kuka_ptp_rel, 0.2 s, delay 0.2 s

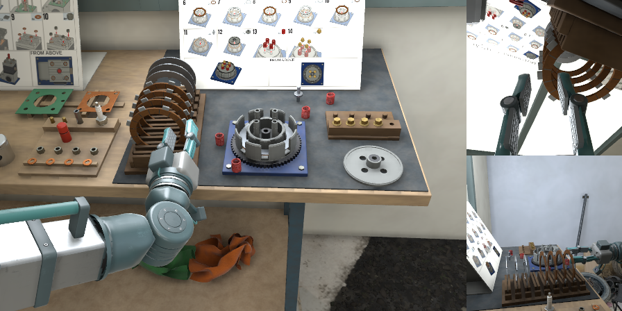R joints 49 64 39 45 108 -57 36, 597 -354 87, 100 6 0, -6 92 -38, 33. Torso joints 640. Base. Camera -12 -528 581, 74 10 -66, 9 -99 -5

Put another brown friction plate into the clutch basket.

PTP_REL {A1 -0.46, A2 0.13, A3 1.2, A4 1.1, A5 0.21, A6 0.43, A7 -0.02}
